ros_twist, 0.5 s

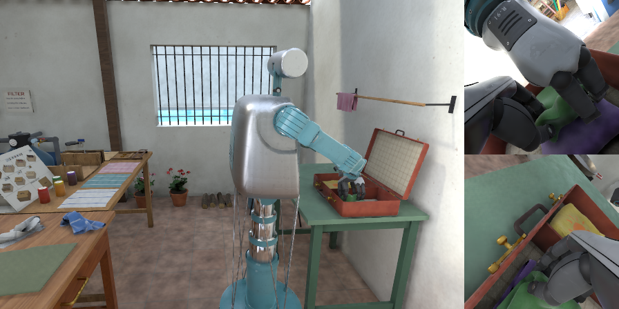R 451 88 61, 0 -20 -98, 1 98 -20, 8, tips 15 35 124, 21 58 125, 3 58 125. L 524 85 60, 0 -21 -98, 1 98 -21, 8, tips 17 -37 123, 20 -61 125, 3 -59 126. Base. Camera -266 -1198 682, 9 96 -27, 100 -9 0

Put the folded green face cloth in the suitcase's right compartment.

right_twist: {linear: {x: 0.000, y: 0.008, z: -0.013}, angular: {x: 0.00, y: 0.00, z: 0.00}}
right_gripper: {position: 0.000}
right_thumb: {thumb_x: 0.000, thumb_y: 0.000, thumb_z: 0.000}
right_index: {index_x: 0.000, index_y: 0.000, index_z: 0.000}
right_middle: {middle_x: 0.000, middle_y: 0.000, middle_z: 0.000}
left_twist: {linear: {x: -0.001, y: 0.007, z: -0.012}, angular: {x: 0.00, y: 0.00, z: 0.00}}
left_gripper: {position: 0.000}
left_thumb: {thumb_x: 0.000, thumb_y: 0.000, thumb_z: 0.000}
left_index: {index_x: 0.000, index_y: 0.000, index_z: 0.000}
left_middle: {middle_x: 0.000, middle_y: 0.000, middle_z: 0.000}
cmd_vel: {linear: {x: 0.000, y: 0.000}, angular: {z: 0.000}}
